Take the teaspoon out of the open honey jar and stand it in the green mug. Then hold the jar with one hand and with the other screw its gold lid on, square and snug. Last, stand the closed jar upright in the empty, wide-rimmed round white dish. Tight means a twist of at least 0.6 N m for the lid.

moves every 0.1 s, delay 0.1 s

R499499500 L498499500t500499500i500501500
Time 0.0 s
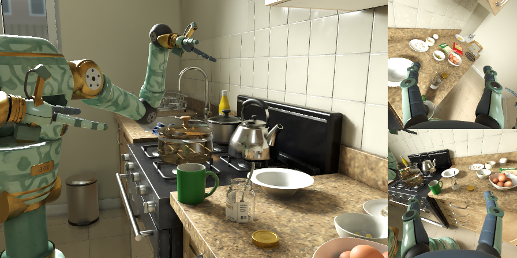C511 R460520388573522565564513424083t500451596i500549597e389559359 L508491486572528436450456425083t500550596i500451597e461536531

L500503499501501500500t500490500i500512500
L504509497503504500500t500488500
R498500500 L508519493507508501500t500489500i500511500
L512528490510511502500t500492499i500510499
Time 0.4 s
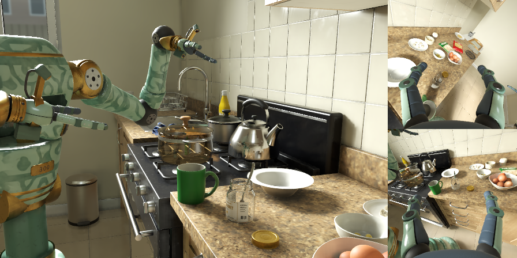C511 R460520388573522565564513424083t500451596i500549597e389559359 L510495485568532434446460426065t500538597i500462597e460538530

L516536488511515502500t500494500i500511500
L519541486512517502500t500495500i500510500
L520543486513518502500t500495500i500505500
L520543486513519502500t500494500i500503500
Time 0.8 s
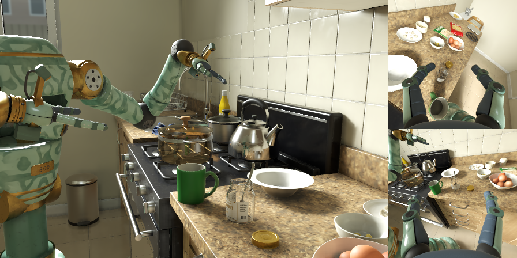C511 R460520388573522565564513424083t500451596i500549597e389559359 L519513479549547426430470435048t500531597i500473597e460540530

L520543485511520502500t500499500i500509499
L520543485510520502500t500483497i500531489
L520543486510521501500t500499500i500499500
L520543486509521501500t500499500i500492501
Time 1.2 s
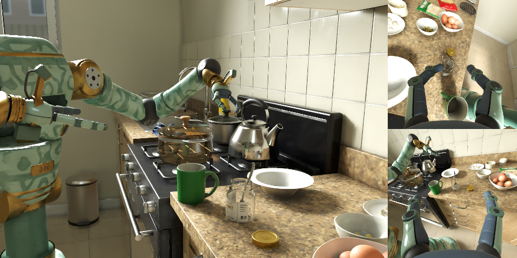C511 R460520388573522565564513424083t500450596i500549597e389559359 L528532473524560423414477455018t500520596i500491593e466535528

L519542486508520502500t500506501
L517538486506519501500t500502500i500492501
L513530489505516501500
L508521492503511501500
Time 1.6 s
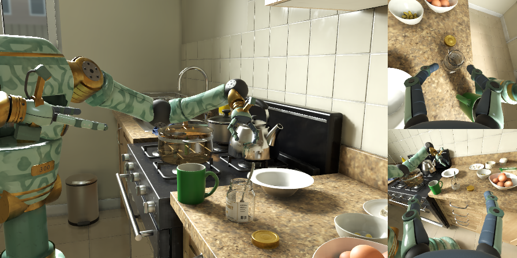C511 R460520388573522565564513424083t500450596i500549597e389559359 L535549467502567426405478478039t500526596i500475597e476537517

L503512495502506500500
L500504498
hold
hold
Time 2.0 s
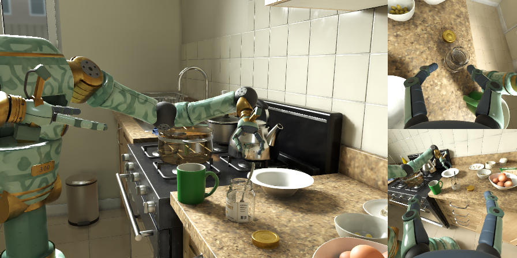C511 R460520388573522565564513424083t500450596i500549597e389559359 L537552466498568427404478483040t500526596i500475597e478537513

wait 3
L498498500
L497498500
hold
hold
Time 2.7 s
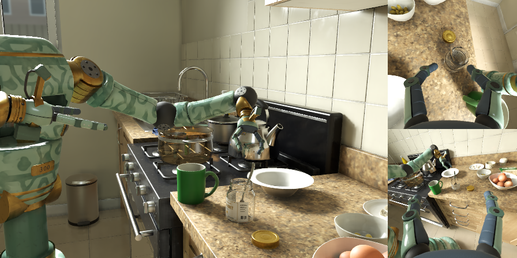C511 R460520388573522565564513424083t500450596i500549597e389559359 L536552466498568427404478482040t500526596i500475597e478537514

L499500499t500499500i500501500
L498505494500501500500t500495500i500505500
L498512487
L498517482500501500500t500495500i500505500
L498518480500501500500t500495500i500505500
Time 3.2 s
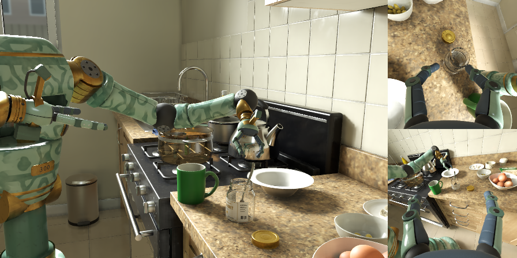C511 R460520388573522565564513424083t500450596i500549597e389559359 L536555462497568427404478483032t500522596i500479597e478540511

L498515483t500495500i500505500
L498510489500501499500t500495500i500505500
L498504495t500495500i500505500
Lt500495500i500505500
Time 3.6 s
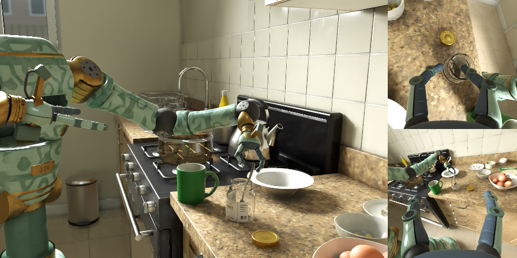C511 R460520388573522565564513424083t500450596i500549597e389559359 L536561456496568427404478485021t500516596i500484597e478542508

Lt500495500i500505500
Lt500495500i500505500
Lt500495500i500505500
Lt500495500i500505500
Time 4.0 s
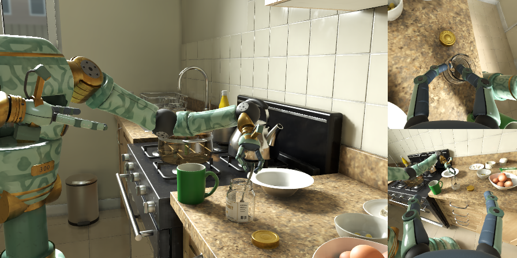C511 R460520388573522565564513424083t500450596i500549597e389559359 L536561456496568427404478485009t500510596i500490597e478542508

Lt500495500i500505500
Lt500495500i500505500
Lt500496500i500506500
Lt500496498i500507497
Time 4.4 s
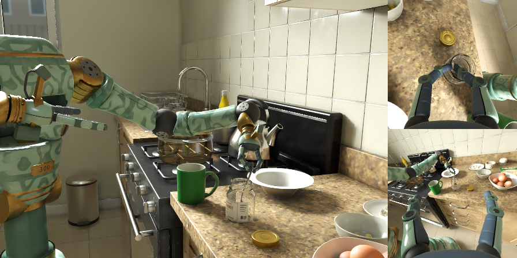C511 R460520388573522565564513424083t500450596i500549597e389559359 L536561456496568427404478485000t500505597i500493598e478542508

Lt500490493i500517489
Lt500483488i500525481
Lt500482488i500525481
Li500524482
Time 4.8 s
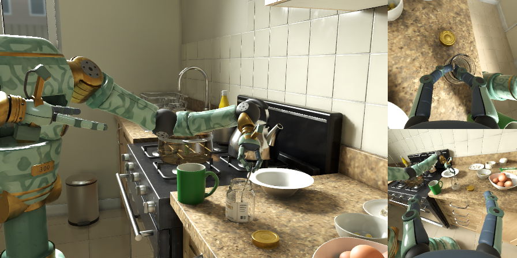C511 R460520388573522565564513424083t500450596i500549597e389559359 L536561456496568427404478485000t500503595i500496596e478542508

L499498500
L499490500
L498479500
L498464500
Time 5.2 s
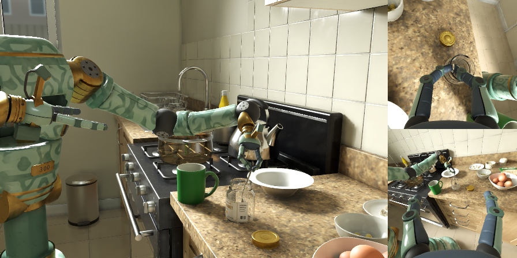C511 R460520388573522565564513424083t500450596i500549597e389559359 L536559456496568427404478485000t500503595i500496596e479541508

L498453500
L498447501500501500500
L496449502501504500500
L490463505502509500500
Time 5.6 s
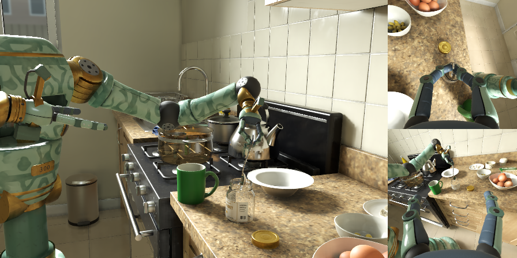C511 R460520388573522565564513424083t500450596i500549597e389559359 L536539456495568427403479486000t500503595i500496596e484533508

L484478508503515499500
L481490510503518499500e502488504
L481497511503519499500e499488509
L480499512502519499500e498488511
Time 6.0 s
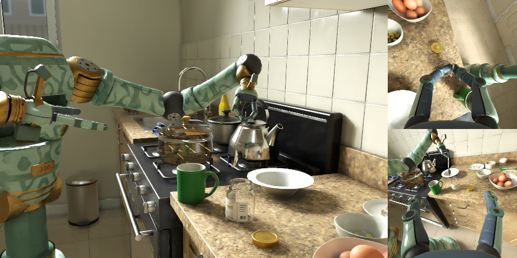C511 R460520388573522565564513424083t500450596i500549597e389559359 L529531460480572433402480507000t500503595i500496596e485527510

L480499512502518500500e497488511
L480500512501518500500e498488510
L480500513501519501500e497489509
L481500514500519501500e497488509
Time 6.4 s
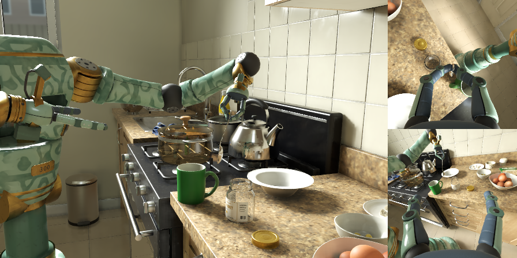C511 R460520388573522565564513424083t500450596i500549597e389560359 L521531465463573443408480534000t500503595i500496596e483522515

L481499514499519501500e496488509
L480500515499518502500e496491508
L480500515499518502500e496490508
L482502514498518502500e496486508
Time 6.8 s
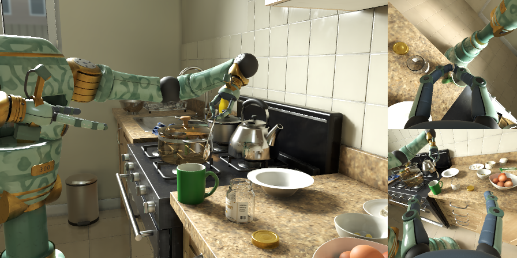C511 R460520388573522565564513424083t500450596i500549597e389560359 L513531472447572455421478558000t500503595i500496596e481517519

L484504512498517502500e496485507
L489507509498513502500e499488503
L494509505499509502500e500494500
L497506501
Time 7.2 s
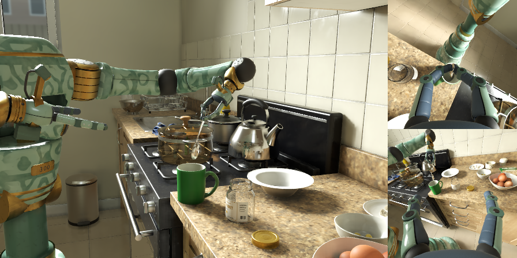C511 R460520388573522565564513424083t500450596i500549597e389559359 L507534477436569466437478575000t500503595i500496596e480512522

L498502500500501500500
hold
L499499500
L499499499500500500500
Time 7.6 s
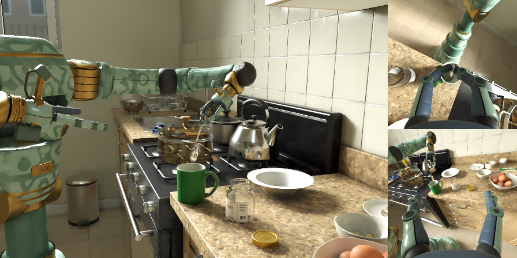C511 R460520388573522565564513424083t500450596i500549597e389560359 L507535477435568467439478576000t500503595i500496596e480512522

L498500499
L497506500
L495514500
L495525499
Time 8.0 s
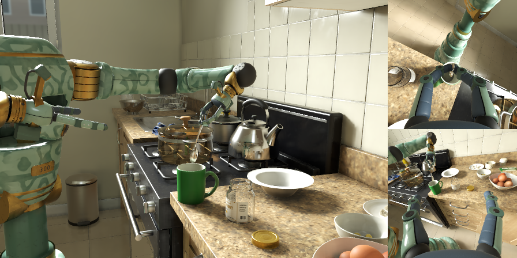C511 R460520388573522565564513424083t500450596i500549597e389560359 L507537477435568467439478576000t500503595i500496596e479513522

L496533499
L499537498
L501536497
L502528497
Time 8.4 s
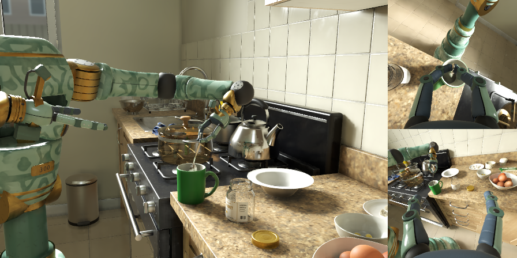C511 R460520388573522565564513424083t500450596i500549597e389560359 L506552476435568467439478576000t500503595i500496596e479517521

L501520498
L500514499
L500509499
L499505499
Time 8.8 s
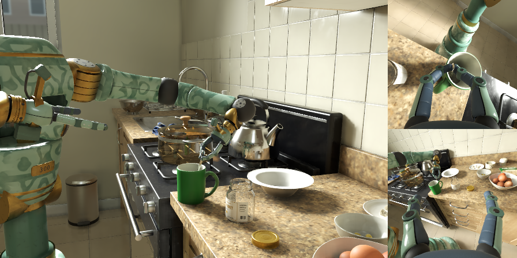C511 R460520388573522565564513424083t500450596i500549597e389560359 L507560475435568467439478576000t500503595i500496596e480520519

hold
hold
Lt500484490i500525481
hold
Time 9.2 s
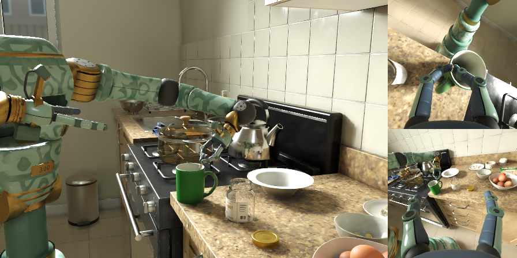C511 R460520388573522565564513424083t500450596i500549597e389560359 L507561475435568467439478576000t500503595i500496596e480520519

hold
hold
L499499500
hold
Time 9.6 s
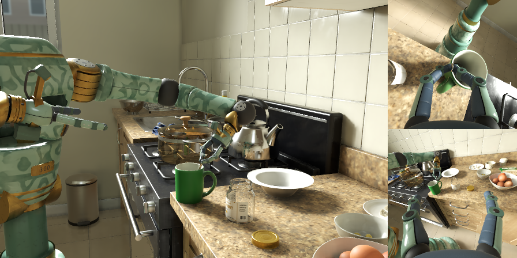C511 R460520388573522565564513424083t500450596i500549597e389560359 L507561475435568467439478576000t500503595i500496596e480520519

Lt500488493i500519488
L499498500t500496498i500506497
L499497500t500501500i500499500
L500496500t500503500i500497500
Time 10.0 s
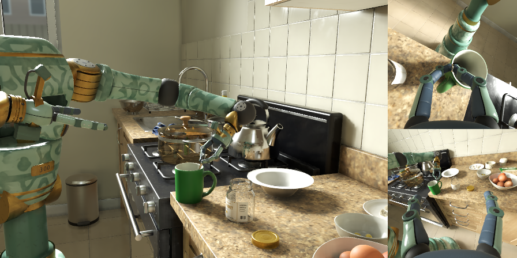C511 R460520388573522565564513424083t500450596i500549597e389560359 L507561475435568467439478576000t500504596i500495597e480520519

L501494501t500505500i500495500
L503487502501500500500t500519500i500482499
L507481500503497500500t500529500i500472500
L512482492511489500500t500533500i500467500
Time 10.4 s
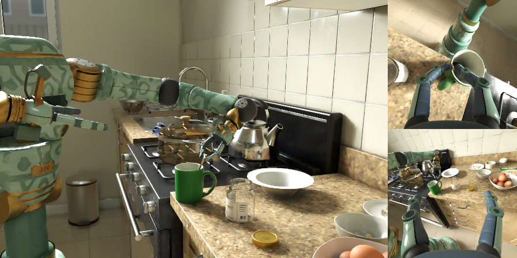C511 R460520388573522565564513424083t500450596i500549597e389560359 L509557476435568467438477575021t500516596i500485597e481519519

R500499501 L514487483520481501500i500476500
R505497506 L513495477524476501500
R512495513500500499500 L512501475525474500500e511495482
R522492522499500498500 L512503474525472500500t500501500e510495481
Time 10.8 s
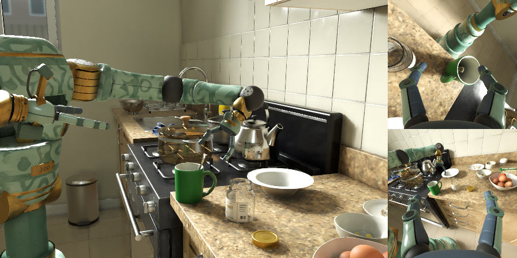C511 R462519390573522565564513424083t500450596i500549597e392559358 L515553468443577471421459545076t500543596i500457597e486517512

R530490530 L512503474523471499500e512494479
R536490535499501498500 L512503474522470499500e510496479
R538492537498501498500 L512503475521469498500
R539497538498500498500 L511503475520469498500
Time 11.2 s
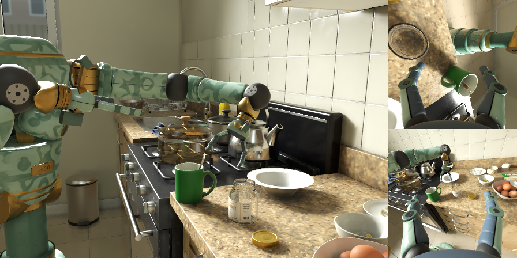C511 R476516403574521564564510423083t500450596i500549597e412557362 L522555457455586477412452492077t500544596i500456597e490515504

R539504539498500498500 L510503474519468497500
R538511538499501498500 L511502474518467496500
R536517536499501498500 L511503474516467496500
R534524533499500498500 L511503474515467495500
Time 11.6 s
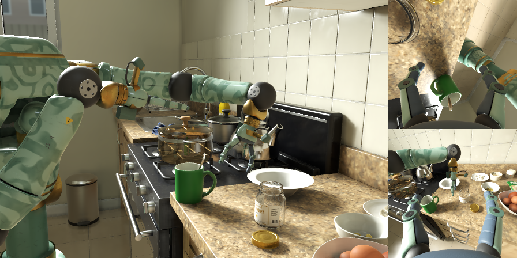C511 R493519420575520563563506423083t500450596i500549597e426557374 L527557446468594484427465441077t500544596i500456597e493514493

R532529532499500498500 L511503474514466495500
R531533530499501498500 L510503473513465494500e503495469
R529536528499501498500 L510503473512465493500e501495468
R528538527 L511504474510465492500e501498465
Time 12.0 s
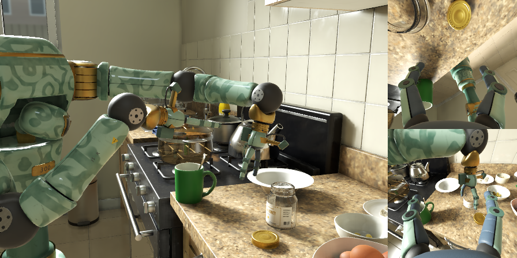C511 R508532434576520563563503423083t500450596i500549597e429560386 L533559435483598491465485407077t500544596i500456597e495512481

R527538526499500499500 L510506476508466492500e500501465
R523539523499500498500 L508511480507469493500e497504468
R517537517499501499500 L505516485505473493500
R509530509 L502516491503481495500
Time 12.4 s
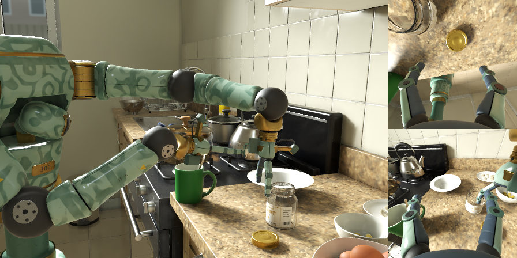C511 R520549444576519562563501422083t500450596i500549597e432561394 L538563425496600498512499401077t500544596i500456597e494513469

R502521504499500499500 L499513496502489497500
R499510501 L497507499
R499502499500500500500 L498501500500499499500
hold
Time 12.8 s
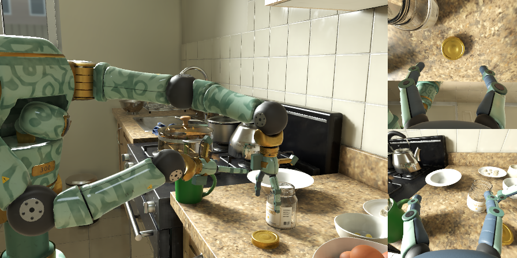C511 R522557446576519562563499422083t500450596i500549597e432561395 L539568424500600500526500403077t500544596i500456597e494515467

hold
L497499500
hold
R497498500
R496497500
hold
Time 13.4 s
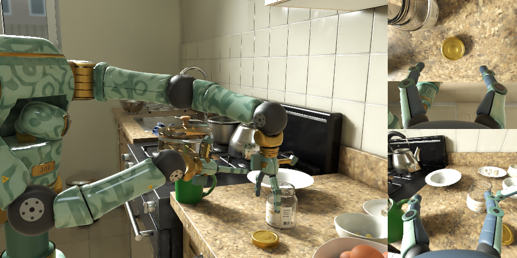C511 R521557446576519562563500422083t500450596i500549597e431561395 L539568424500600500526500403077t500544596i500456597e494515468

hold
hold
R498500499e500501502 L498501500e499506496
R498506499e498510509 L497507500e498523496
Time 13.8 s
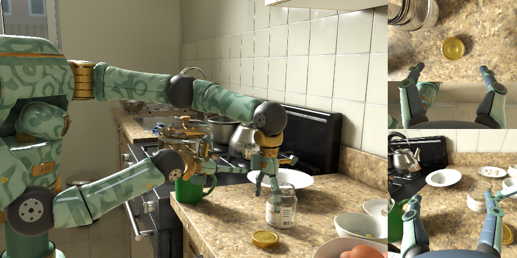C511 R521557446576519562563500422083t500450596i500549597e431562395 L539569424500600500526500403077t500544596i500456597e494516467

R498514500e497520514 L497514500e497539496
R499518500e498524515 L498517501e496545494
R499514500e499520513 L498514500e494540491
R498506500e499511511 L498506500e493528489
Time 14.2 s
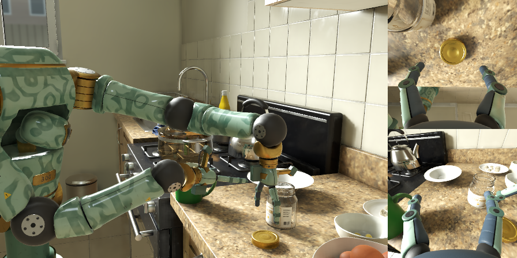C511 R521564446576519562563500422083t500450596i500549597e429571402 L539576424500600500526500403077t500544596i500456597e492533467

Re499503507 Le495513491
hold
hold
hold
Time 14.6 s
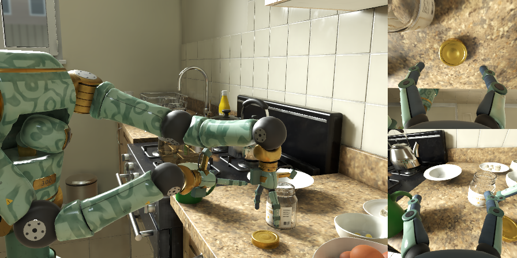C511 R521564446576519562563500422083t500450596i500549597e429572404 L539576424500600500526500403077t500544596i500456597e491537465

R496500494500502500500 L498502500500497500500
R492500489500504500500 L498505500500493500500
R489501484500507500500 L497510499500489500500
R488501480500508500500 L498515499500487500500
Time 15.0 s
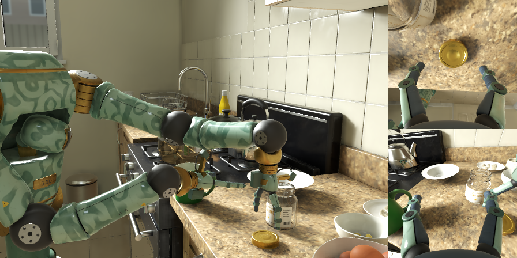C511 R519565442580519557558500419083t500450596i500549597e425574403 L539579424500600500535500406077t500544596i500456597e490538464

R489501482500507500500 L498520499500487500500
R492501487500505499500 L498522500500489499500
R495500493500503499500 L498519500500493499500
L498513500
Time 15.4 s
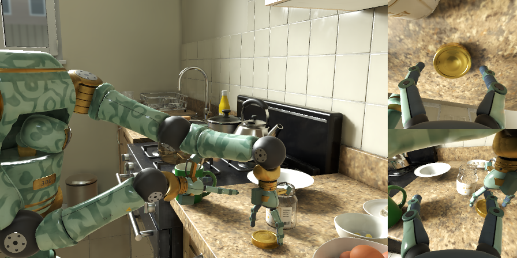C511 R516565436584519550551500414083t500450596i500549597e420577403 L539588423500600500549500413077t500544596i500456597e489541462

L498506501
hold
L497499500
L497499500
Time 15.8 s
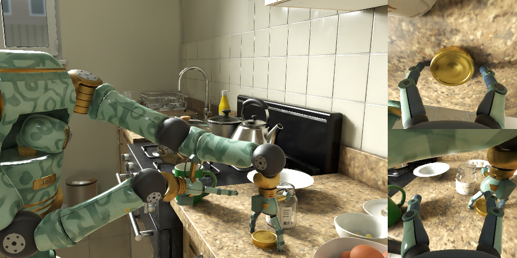C511 R516565436584519550551500414083t500450596i500549597e420577403 L539590423500600500550500413077t500544596i500456597e488542462

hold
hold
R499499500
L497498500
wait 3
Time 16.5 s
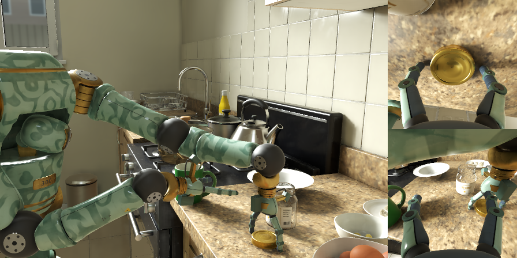C511 R516565436584519550551500414083t500450596i500549597e420577403 L539589423500600500550500413077t500544596i500456597e488542462

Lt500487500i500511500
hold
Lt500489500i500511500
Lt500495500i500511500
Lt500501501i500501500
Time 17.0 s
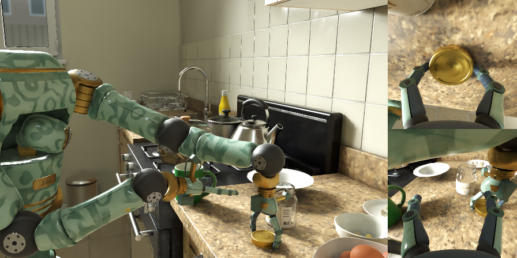C511 R516565436584519550551500414083t500450596i500549597e420577403 L539589423500600500550500413055t500533597i500466597e488542462

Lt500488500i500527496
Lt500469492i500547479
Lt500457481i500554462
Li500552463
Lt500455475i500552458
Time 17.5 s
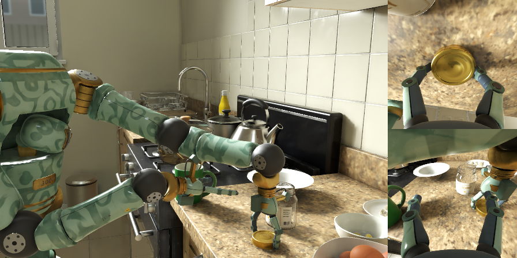C511 R516565436584519550551500414083t500450596i500549597e420577403 L539589423500600500550500413051t500532597i500470597e488542462

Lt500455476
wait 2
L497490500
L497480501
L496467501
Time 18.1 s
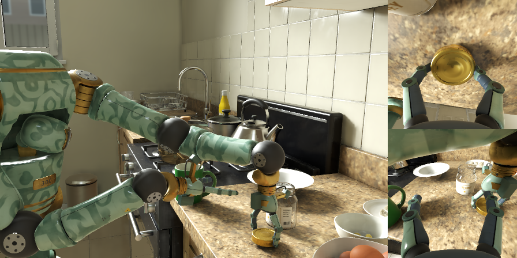C511 R516565436584519550551500414083t500450596i500549597e420577403 L539586423500600500550500413051t500532597i500470597e489541463

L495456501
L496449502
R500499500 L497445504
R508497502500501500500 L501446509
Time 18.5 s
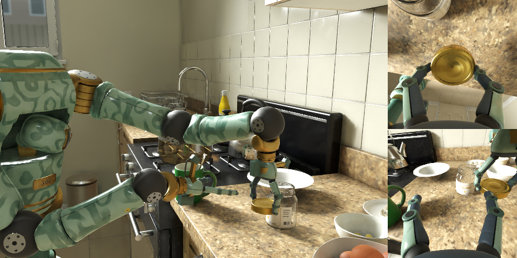C511 R516565436584519550551500414083t500450596i500549597e421577403 L538565424500600500550500413051t500532597i500470597e492535466

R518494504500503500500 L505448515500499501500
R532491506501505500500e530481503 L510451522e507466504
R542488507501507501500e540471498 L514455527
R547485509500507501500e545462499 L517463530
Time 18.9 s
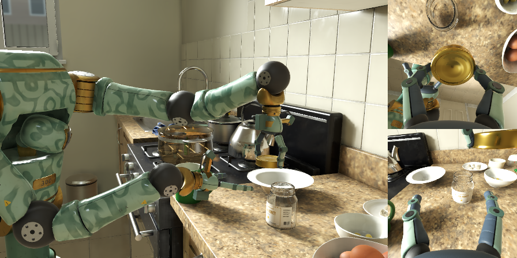C511 R530562439587519545545501411083t500450596i500549597e432569405 L543544433499600500550500414051t500532597i500470597e494522469

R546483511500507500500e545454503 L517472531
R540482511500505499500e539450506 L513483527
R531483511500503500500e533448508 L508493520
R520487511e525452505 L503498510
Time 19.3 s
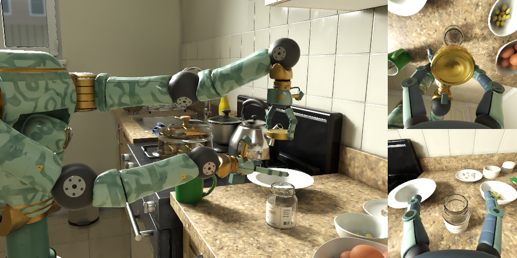C511 R548555444590519538539501408083t500450596i500549597e449549407 L550536445499600500550500414051t500532597i500470597e495512470

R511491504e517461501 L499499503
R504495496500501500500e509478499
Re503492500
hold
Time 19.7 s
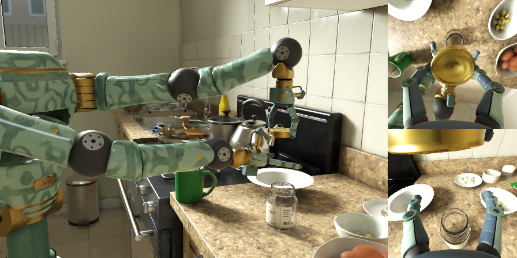C511 R553553444591519537538501407083t500450596i500549597e453539407 L551536445499600500550500414051t500532597i500470597e495511469

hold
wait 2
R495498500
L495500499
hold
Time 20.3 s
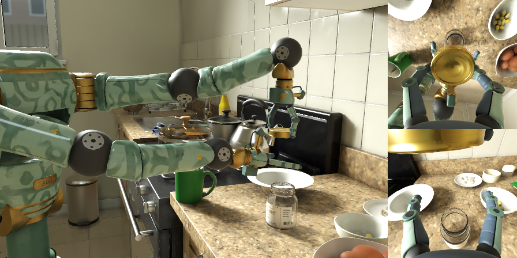C511 R552553445591519537538501407083t500450596i500549597e453539407 L551536445499600500550500414051t500532597i500470597e495512470

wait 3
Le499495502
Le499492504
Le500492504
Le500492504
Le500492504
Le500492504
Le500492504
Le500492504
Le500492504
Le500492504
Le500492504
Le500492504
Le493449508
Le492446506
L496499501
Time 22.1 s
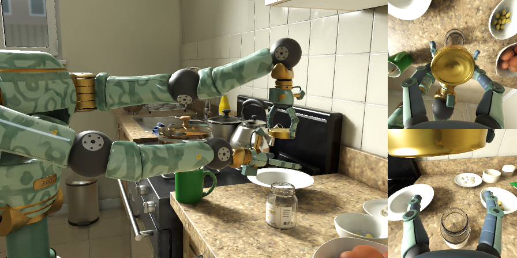C511 R552553445591519537538501407083t500450596i500549597e453539407 L550536444500600500549500413051t500532597i500470597e494510469

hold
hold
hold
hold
